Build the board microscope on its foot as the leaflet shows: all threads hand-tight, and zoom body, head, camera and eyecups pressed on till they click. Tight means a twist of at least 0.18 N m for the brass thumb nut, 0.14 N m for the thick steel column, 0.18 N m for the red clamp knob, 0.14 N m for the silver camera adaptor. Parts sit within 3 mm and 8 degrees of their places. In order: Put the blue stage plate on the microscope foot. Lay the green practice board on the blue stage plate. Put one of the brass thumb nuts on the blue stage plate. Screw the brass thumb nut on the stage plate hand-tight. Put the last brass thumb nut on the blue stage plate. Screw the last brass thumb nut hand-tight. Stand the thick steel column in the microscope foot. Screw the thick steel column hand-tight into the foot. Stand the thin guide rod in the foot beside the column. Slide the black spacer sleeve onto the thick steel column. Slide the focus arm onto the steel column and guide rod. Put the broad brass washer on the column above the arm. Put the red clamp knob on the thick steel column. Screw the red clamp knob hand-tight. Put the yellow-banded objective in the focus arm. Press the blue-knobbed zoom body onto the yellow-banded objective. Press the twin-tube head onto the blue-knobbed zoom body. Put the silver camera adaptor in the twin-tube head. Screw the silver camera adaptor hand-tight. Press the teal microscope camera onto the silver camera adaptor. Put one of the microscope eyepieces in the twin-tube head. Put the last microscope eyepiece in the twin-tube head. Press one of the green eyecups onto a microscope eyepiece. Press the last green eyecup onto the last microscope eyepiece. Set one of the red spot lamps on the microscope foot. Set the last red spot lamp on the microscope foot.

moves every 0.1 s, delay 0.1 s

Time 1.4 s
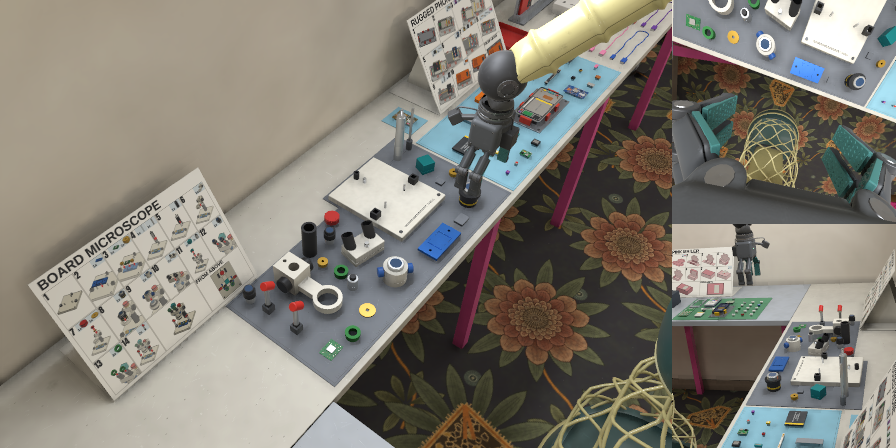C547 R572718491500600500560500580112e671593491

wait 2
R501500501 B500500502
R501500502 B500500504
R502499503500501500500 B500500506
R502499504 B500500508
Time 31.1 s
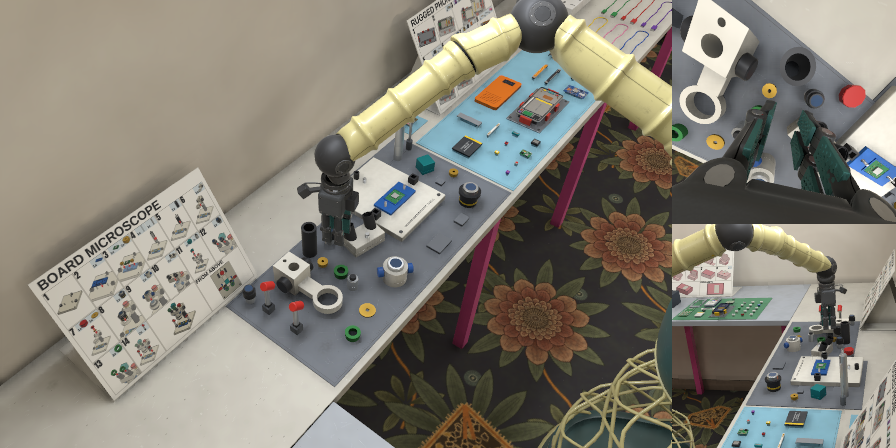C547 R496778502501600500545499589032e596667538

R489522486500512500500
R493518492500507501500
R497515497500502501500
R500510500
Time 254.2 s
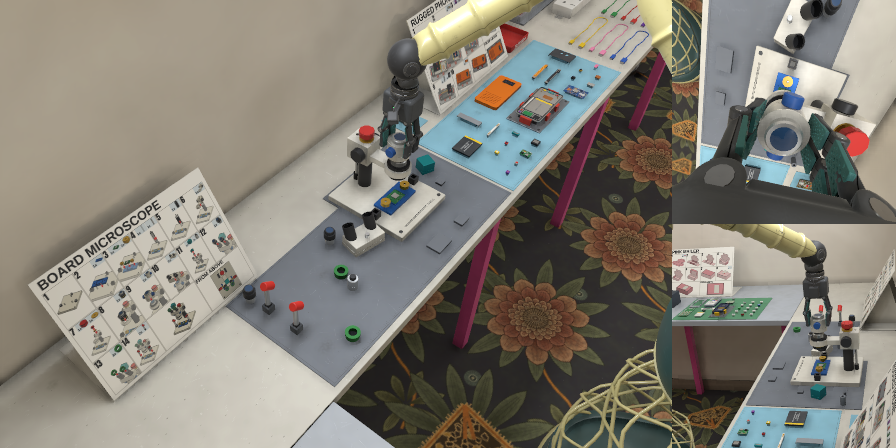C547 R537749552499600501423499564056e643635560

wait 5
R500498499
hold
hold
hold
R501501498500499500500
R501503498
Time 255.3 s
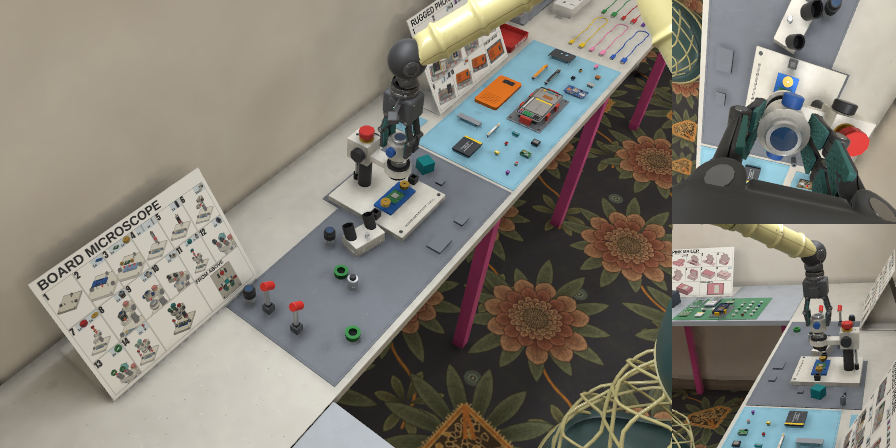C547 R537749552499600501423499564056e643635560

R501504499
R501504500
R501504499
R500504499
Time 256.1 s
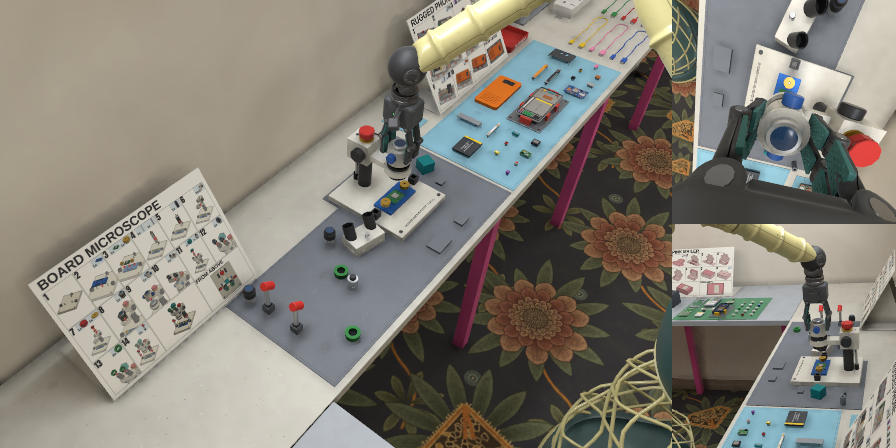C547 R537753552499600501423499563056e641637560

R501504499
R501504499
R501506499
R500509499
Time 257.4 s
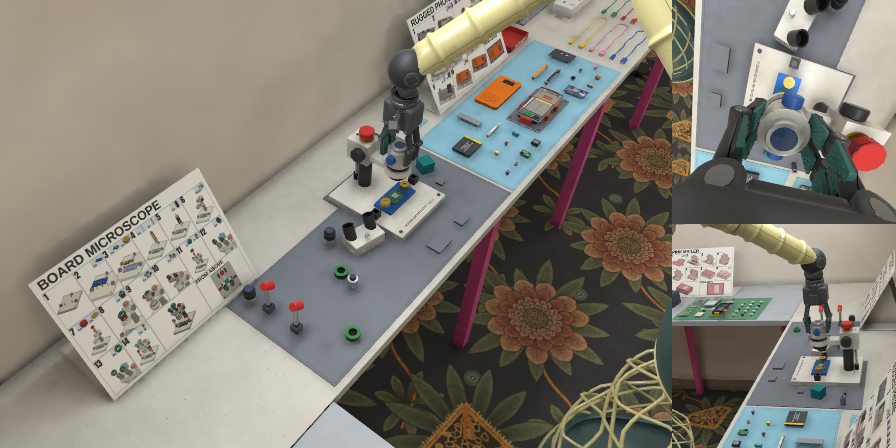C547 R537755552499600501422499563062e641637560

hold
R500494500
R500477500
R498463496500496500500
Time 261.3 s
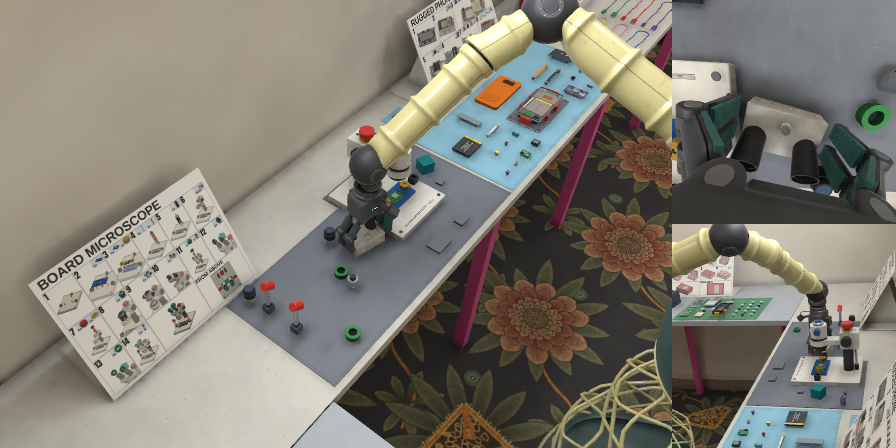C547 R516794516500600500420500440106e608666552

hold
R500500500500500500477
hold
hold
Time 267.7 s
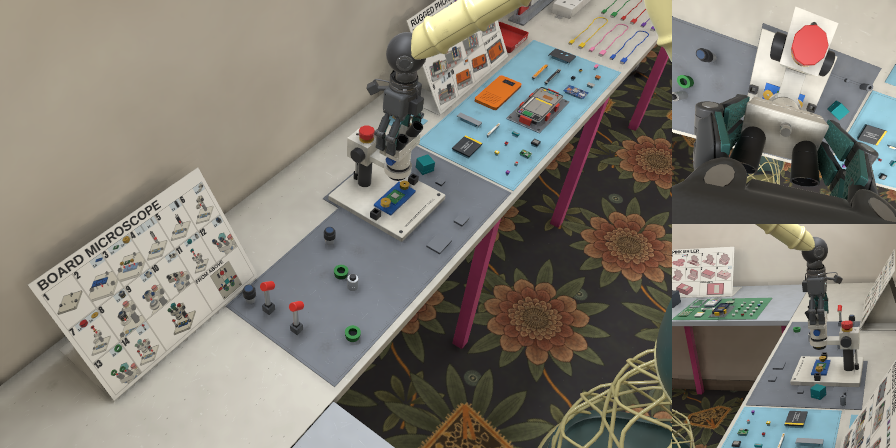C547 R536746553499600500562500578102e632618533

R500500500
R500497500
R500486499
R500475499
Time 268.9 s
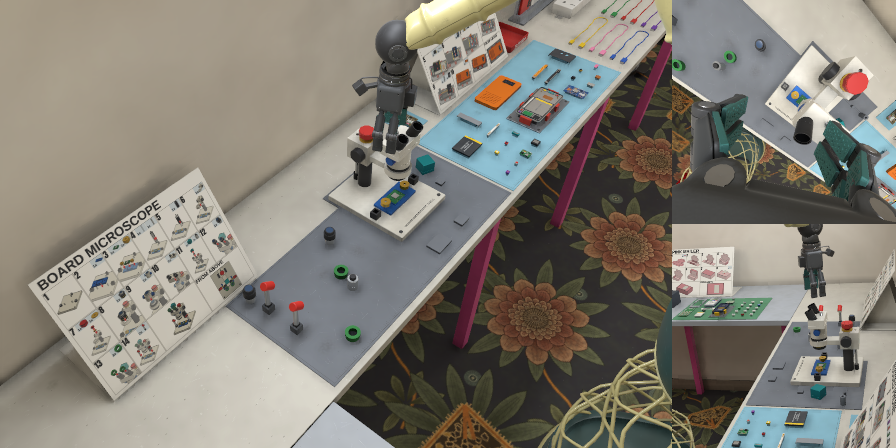C547 R527729529500600501518500598074e632614527

R483526457500475500460e476515497
R485536462499477500467
R486542464499478500500
R486543464500479501500
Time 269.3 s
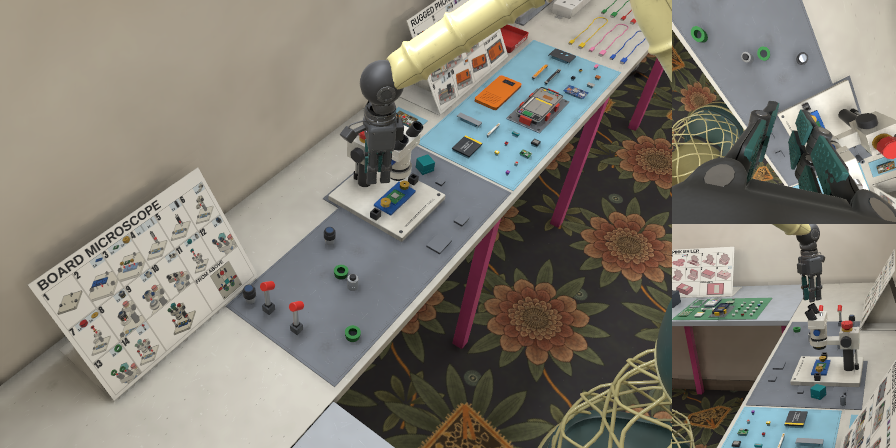C547 R520743512500600501481500598026e620622525

R486542463500479501500
R487541463500479501500
R487542464499479501500
R487541466499479500500e471530493
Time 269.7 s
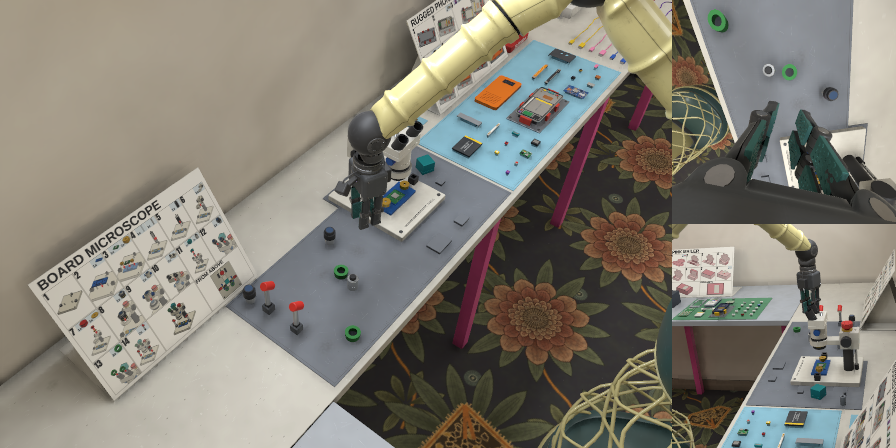C547 R513762496500600501451499587026e607633520

R488537469500481500500e474528493
R490531474500485501500
R493526481500489501500
R495523488499492501500
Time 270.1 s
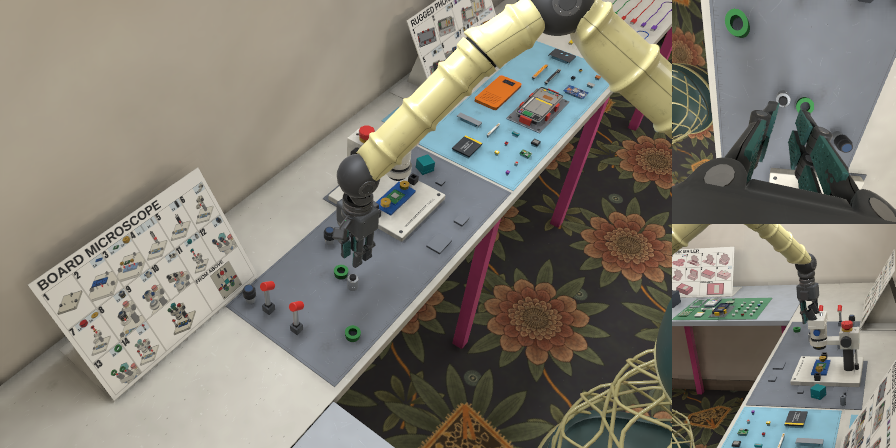C547 R509776485500600501432499573026e597643517

R498518494
R500514498
R500509499
R500505500
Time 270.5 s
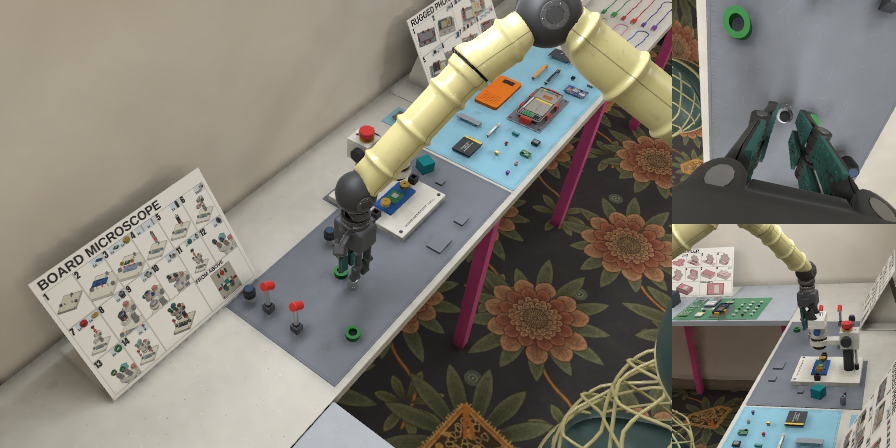C547 R508782483500600500429500571026e594647516

hold
hold
hold
hold
hold
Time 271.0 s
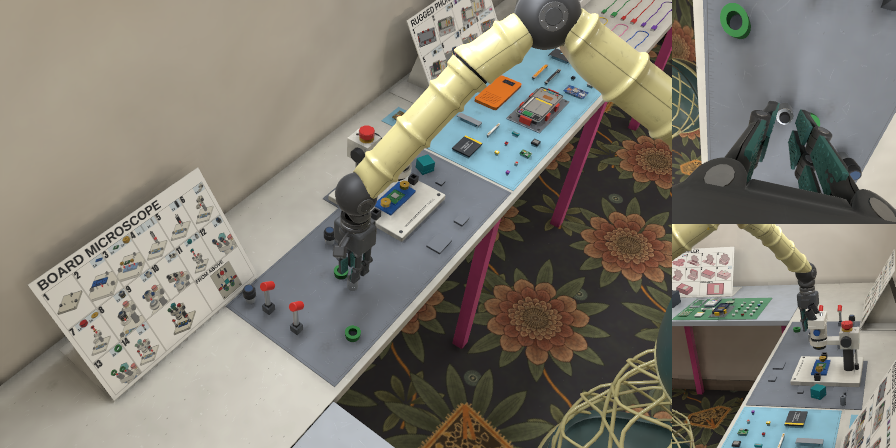C547 R508783483499600500429500571026e594647516

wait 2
Re500502503
Re501509514
Re503517526
Re504522531
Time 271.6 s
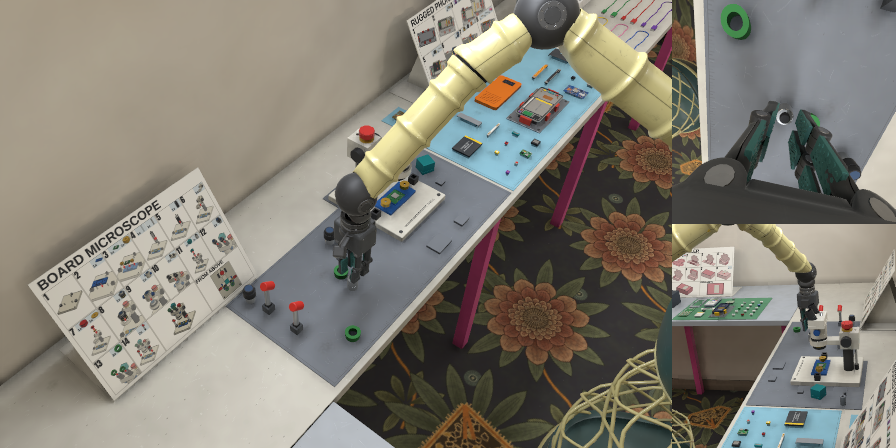C547 R508783483499600500429499571026e594651522

Re503524530
R500500499e504525530
Re504527529
Re504530528
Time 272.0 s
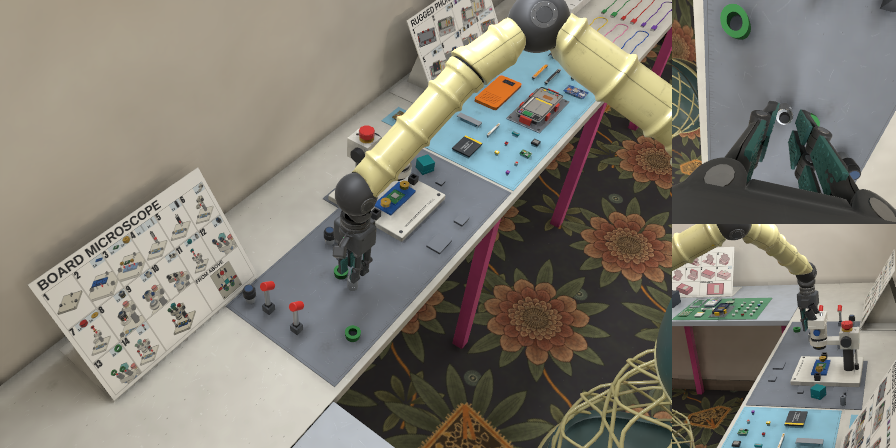C547 R508783483499600500429499571026e596662535

R500500500e504531526
Re504530523
Re503518514
R500500500
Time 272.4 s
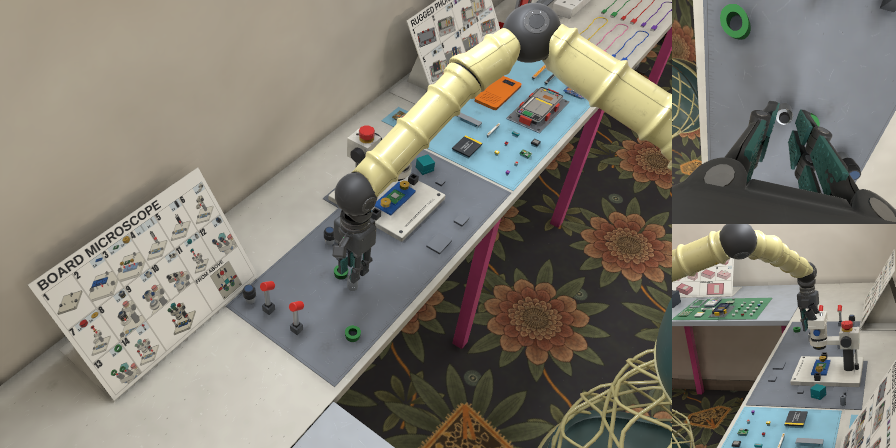C547 R508783483499600500429500571026e598673544

hold
hold
R500504500
R500508500
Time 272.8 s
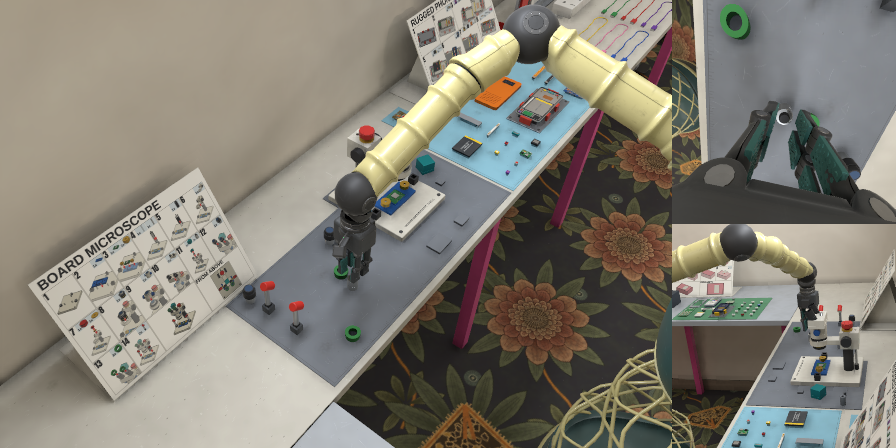C547 R508784483499600500429500571026e598673544

R500511499e497508500
R499510499e497508500
R500507500e498505500
R500504500
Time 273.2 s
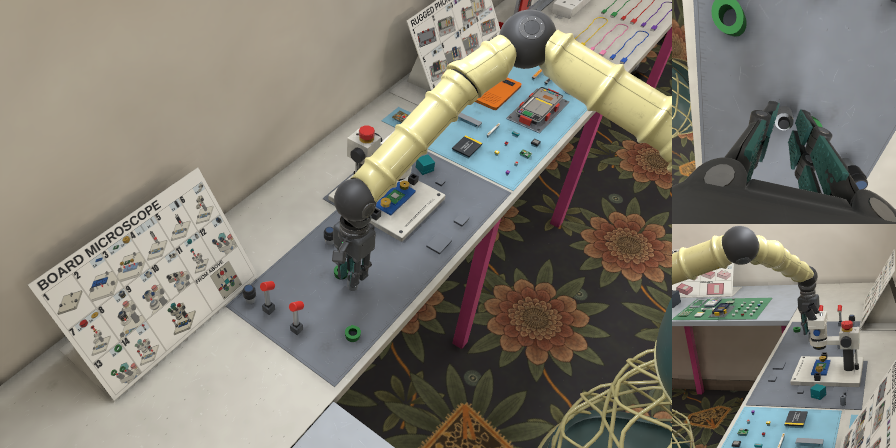C547 R508788483500600500429500571026e597676544

hold
hold
R500500500501500500483
hold
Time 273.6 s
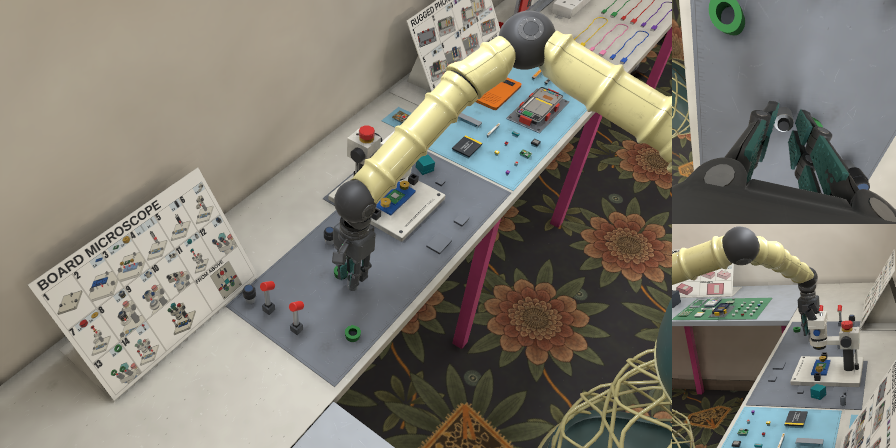C547 R508788483500600501429499571024e596676543

hold
R500500500500500500495
hold
hold
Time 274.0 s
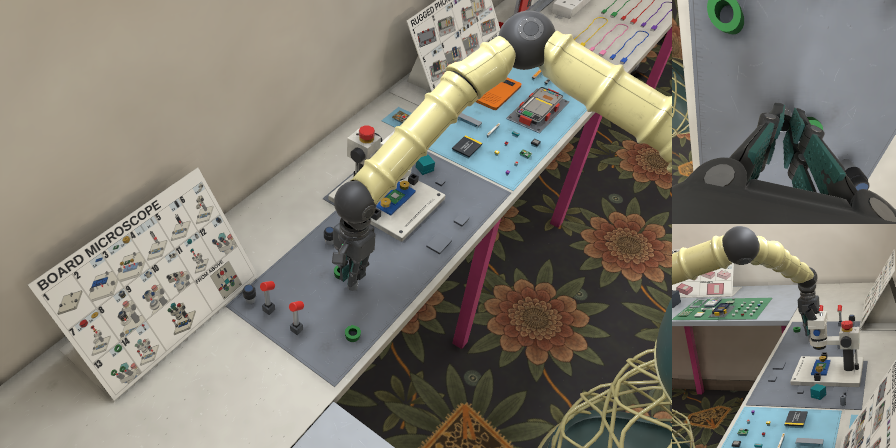C547 R508788483500600501429499571011e596676543

hold
R500497499
R501492500500499500500
R502480503500497500500
R503468509500493500500e513488511
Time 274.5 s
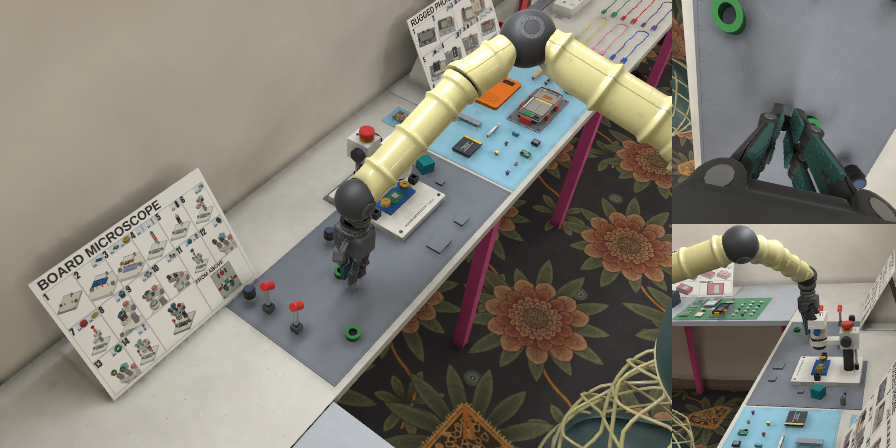C547 R508785484499600501428499569011e598674544

R507459520500483500500e522487521
R512457532500473500500e529488528
R514456538500468500500e534489531
R515457538500467499500e533492529
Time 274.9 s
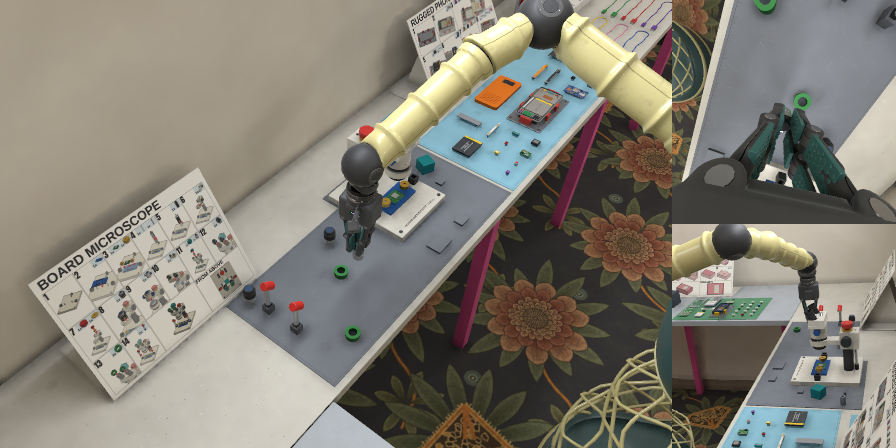C547 R513766496499600500408498540011e610668555

R514456537500467499500e532492526
R514456538501467499500e533493525
R514456538501467500500e532495523
R514457538500467500500e531496521
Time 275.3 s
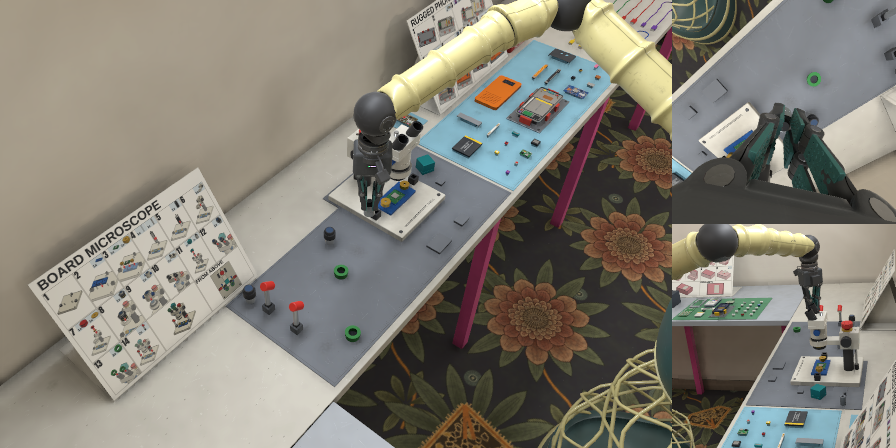C547 R519747512499600500400499492011e624665567

R514457538500467499500e530496519
R514456538501467499500e528497517
R514456537501468500500e526498515
R514457538501467500500e525498513
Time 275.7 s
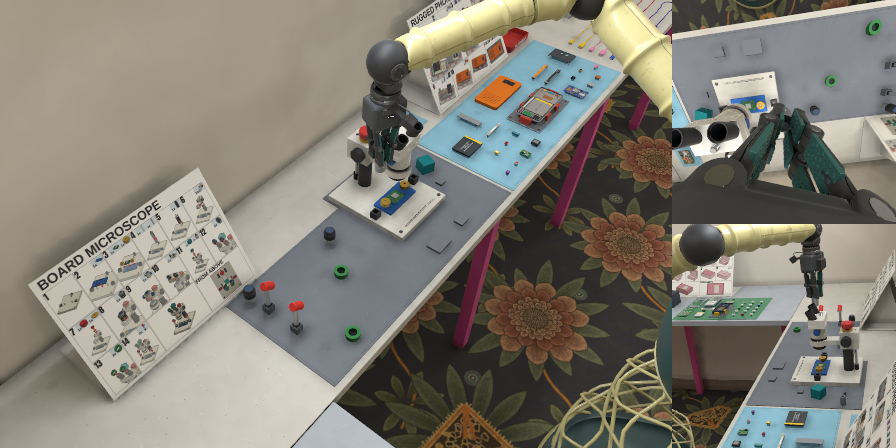C547 R525729529499600500416499446011e637664575

R515465540501466499500e524501513
R515474541501465499500e523504513
R514489538500467499500e520509513
R512501533500471500500e517513513
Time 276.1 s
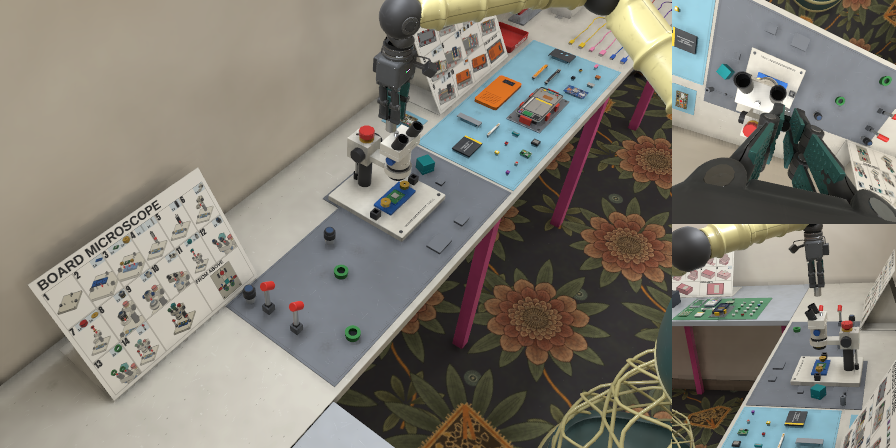C547 R532718546499600500453499412011e647666580

R509511525501478500500
R506515516501485500500
R503515508
R501513502500498500500
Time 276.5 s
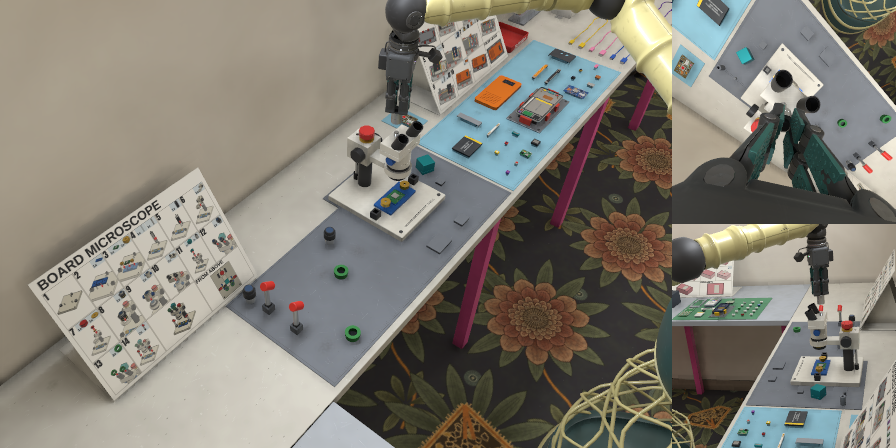C547 R534724554499600500475500403011e651671584

R501509499
R500505499
R500502499
hold
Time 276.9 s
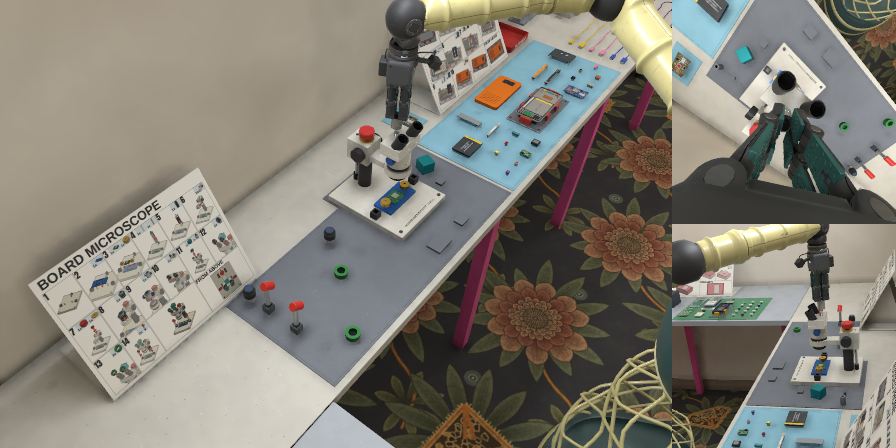C547 R535727554499600500476500403011e651672584

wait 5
R501500499
R501502499
R501504499500499500500
R501505498
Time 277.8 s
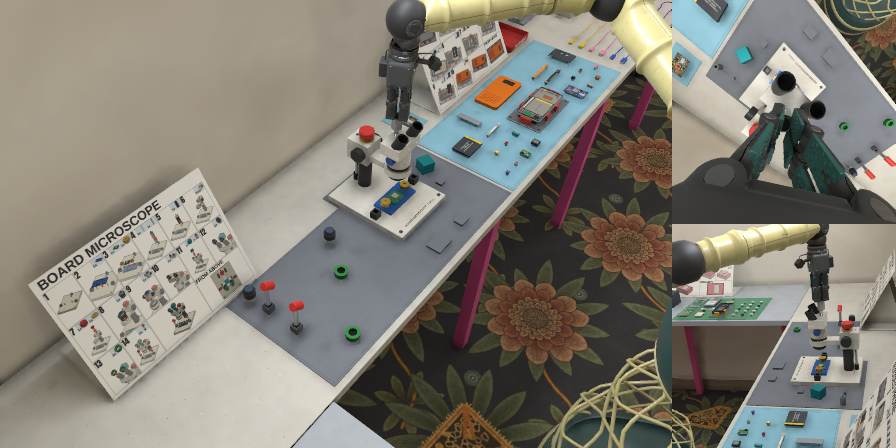C547 R535727554499600500476500403011e652672585

R501506498
R501506499
R500505500
R500505499
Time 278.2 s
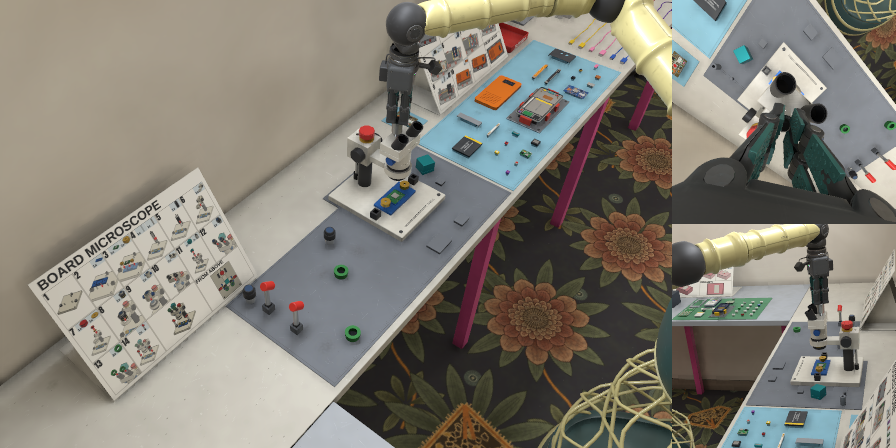C547 R535730554499600500477499403011e652673585

R500505499
R500502499501500500500
hold
hold
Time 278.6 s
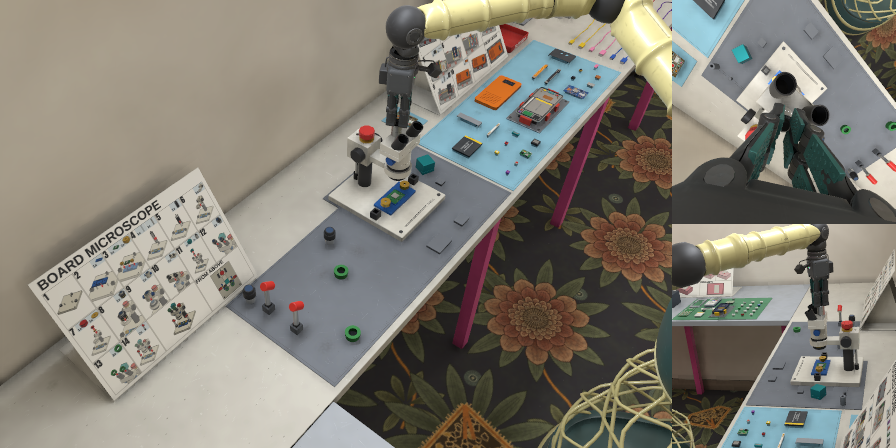C547 R535731554499600500477500403011e652673585

R500500500500508500508e500503501
R500500500500517500500
R500501500500527500500
R500501499500536500500
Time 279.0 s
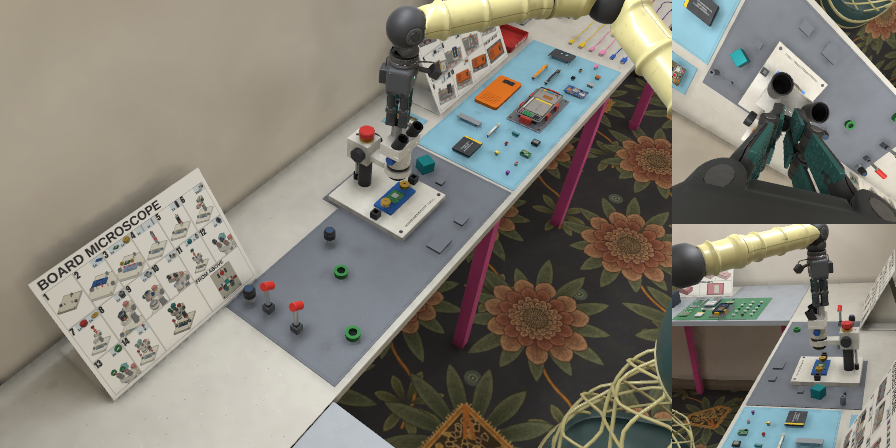C547 R535731554499600500460500408012e652673585

R500501500500543500500e501497499
R500501500500549500500
R500501500499551500500
R500501499499551500500e500494498
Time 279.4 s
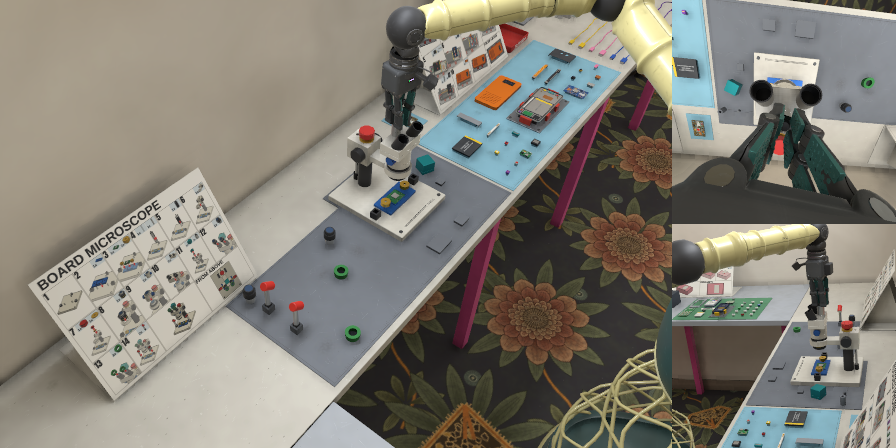C547 R535731554499600500412499453012e652670584

R500501500500551499500
R500501500500551499500e499493497
R500501499500551500500
R500501499500551500500e500494498
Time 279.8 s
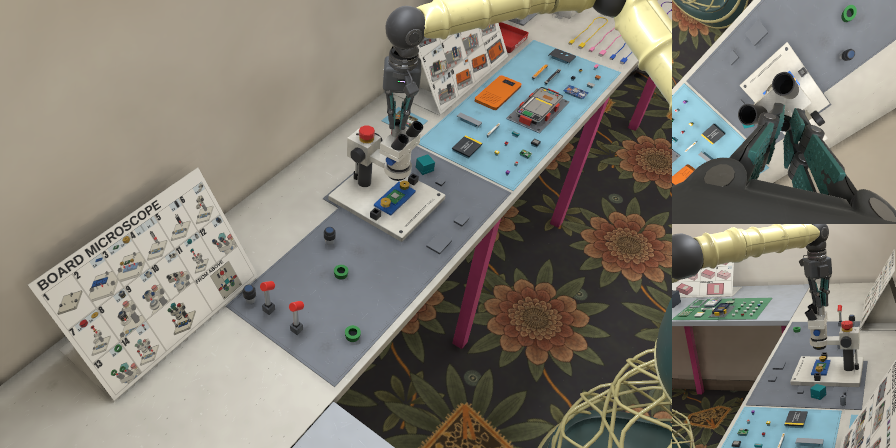C547 R535732554499600500404499527012e652667583

R500500500500552500500
R500500500499551500500e500493497
R500501499499551500500
R500500499500551500500e500491496
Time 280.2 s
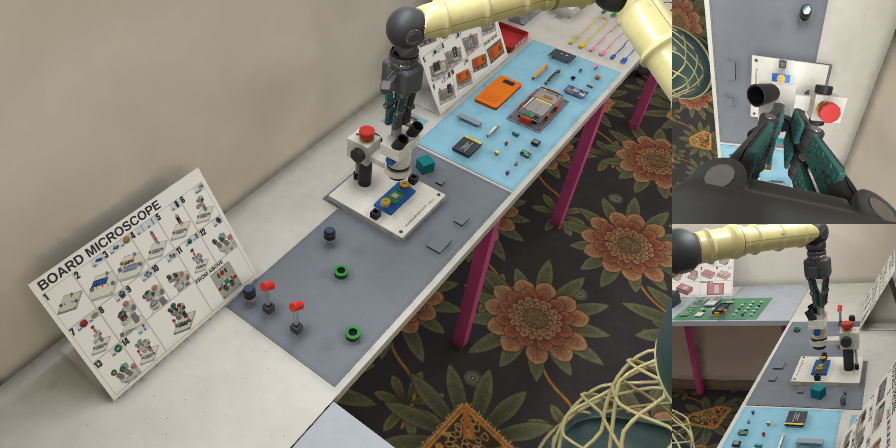C547 R535732554499600500450499587012e652664581

R500500499500551499500
R500500500500551499500e499492496
R500500500500551500500
R501501500500551500500e500491496
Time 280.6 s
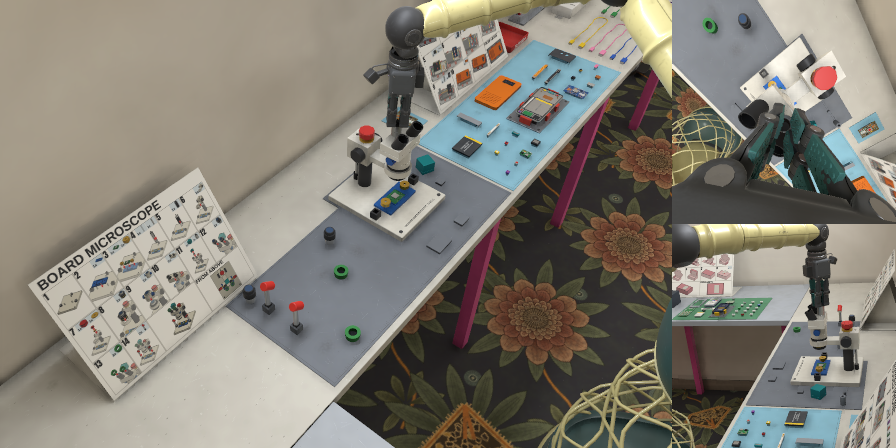C547 R535732554500600500525500597012e652659579

R500501499500547500500
R500500499500541500500
R500500499500532500500e500494497
R500500500500523500500
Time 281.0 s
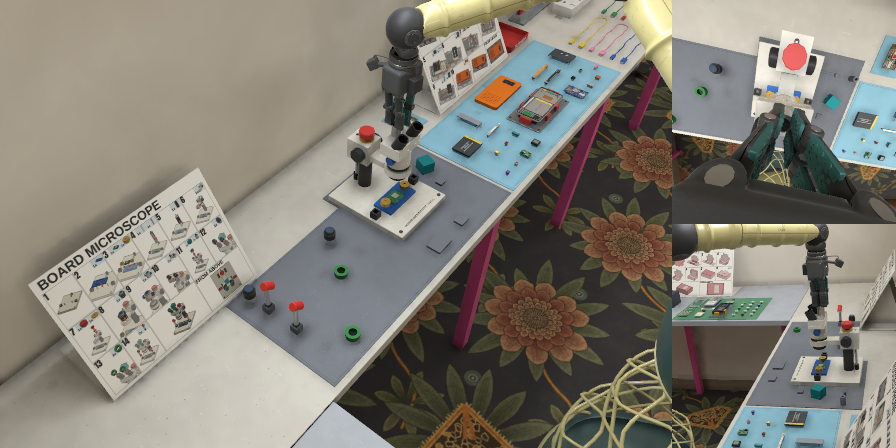C547 R535732554499600501579500561012e652655578

R500500500499513500500
hold
hold
R500500499500500500514
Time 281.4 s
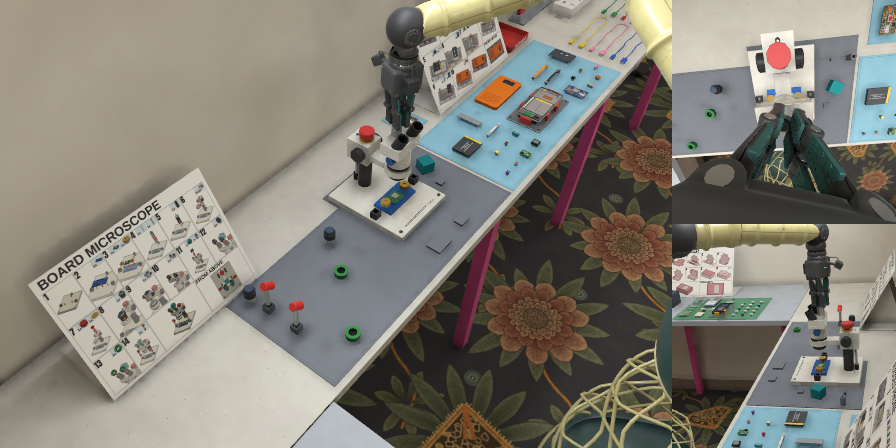C547 R535732554499600500588501547012e652655577

R500501499500497500508
R501501500501478500500
R501500500501457500500e501510505
R500499499500448500495
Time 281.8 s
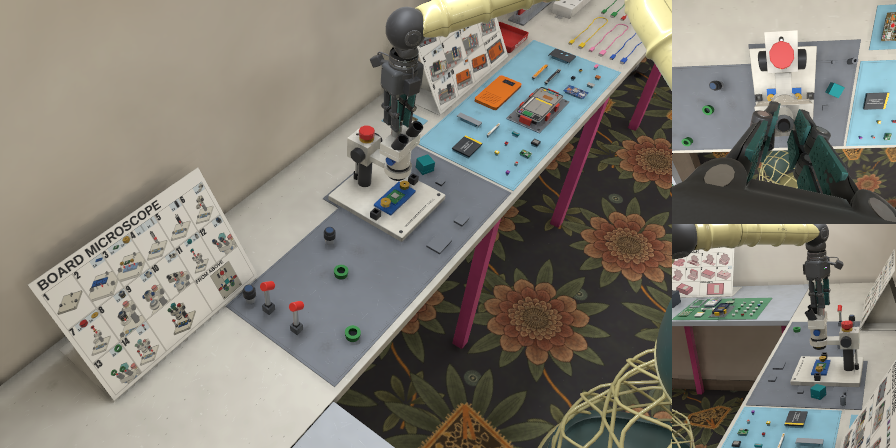C547 R535732554499600500575500566022e652657578

R500500500500447500500e500513506
R500500499500447500500
R500500499501448500500e500513506
R499500499501449500500
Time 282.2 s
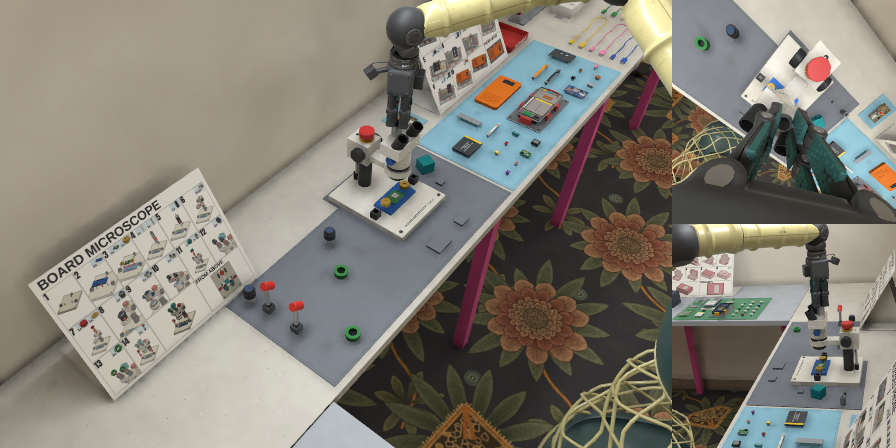C547 R535732554499600500506500600018e652662581

R500500500500449500500
R500500499500449500505e500509504
R500500499500449500500
R500500499500449500500e500508503
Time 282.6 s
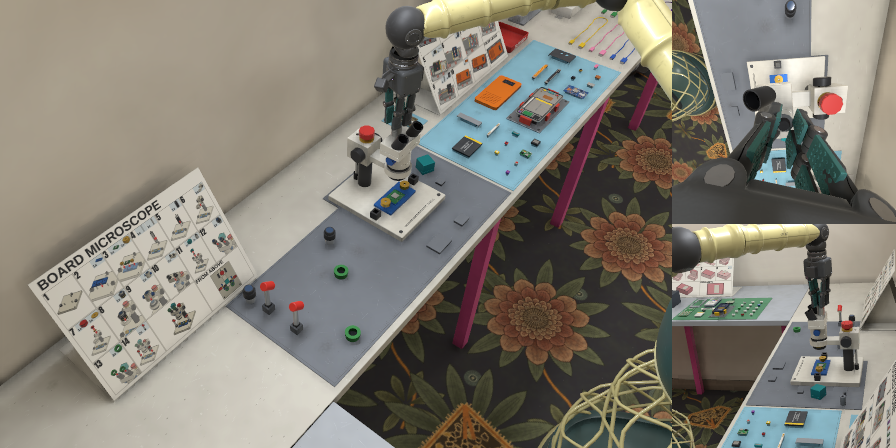C547 R535732554500600500435500576022e652665582

R500500500501449500497
R500499499501449501500e500508503
R500499499500450500496
R500500500500450500500e500508503
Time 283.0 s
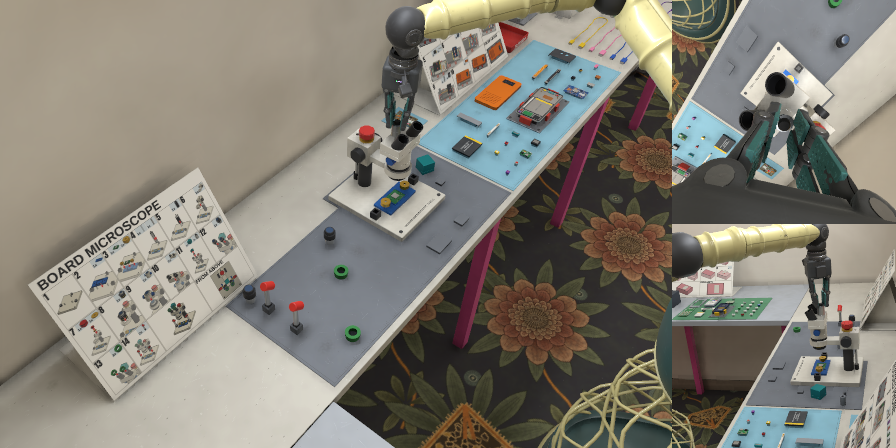C547 R535732554499600500400499509019e652669583

R500499499500449500500
R500499499500449500500e500509503
R500499499501449500500
R500500500501449500500
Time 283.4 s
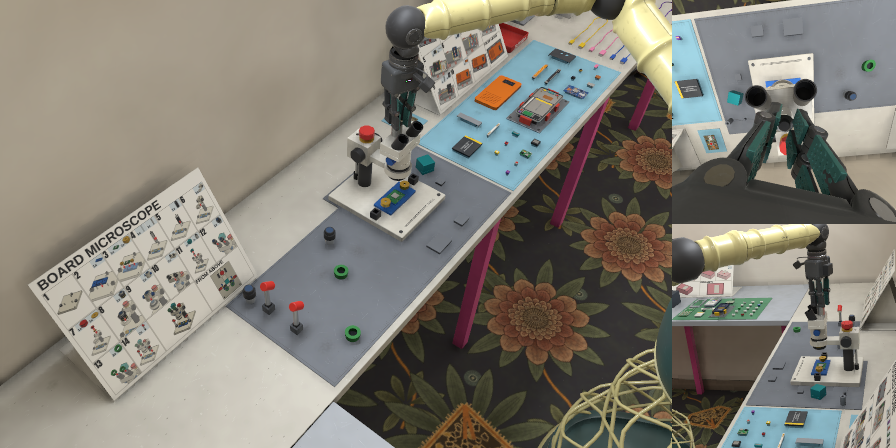C547 R535731554500600500422500437018e652672584

R500499499500449500504e501508503
R501499499500449500500
R500500500500456500500
R500499499500475500497
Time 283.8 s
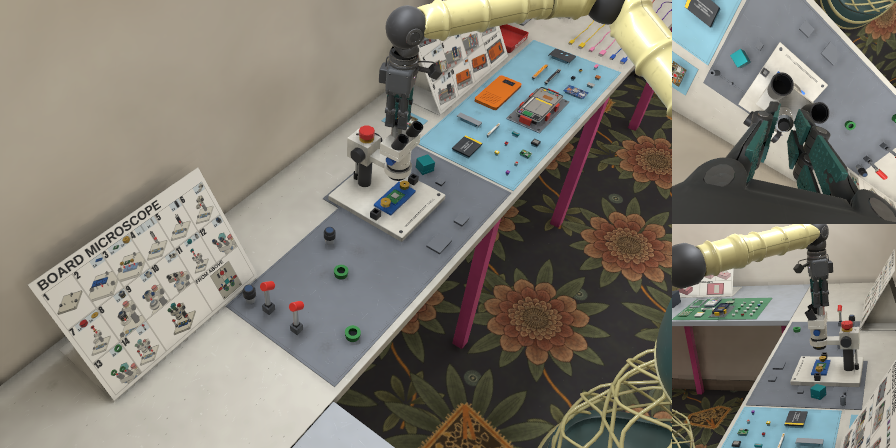C547 R535732554500600500486500401022e652674585

R500499498500492500500
hold
hold
hold
